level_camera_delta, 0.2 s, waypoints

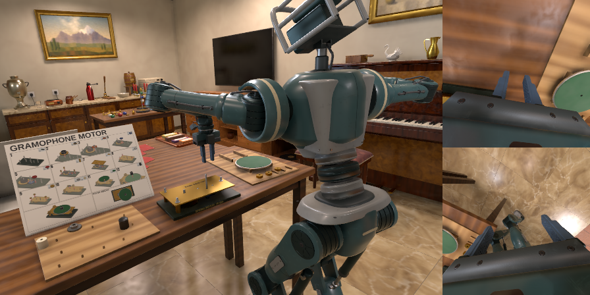R 522 297 1266, 0 100 0, 99 0 -14, 101. L -82 389 1165, 0 100 0, 86 0 51, 30. Base. Camera 1272, -2 28 96, 100 6 0

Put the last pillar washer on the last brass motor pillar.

R500500500500500500500 L530506548500507500500 B500500500
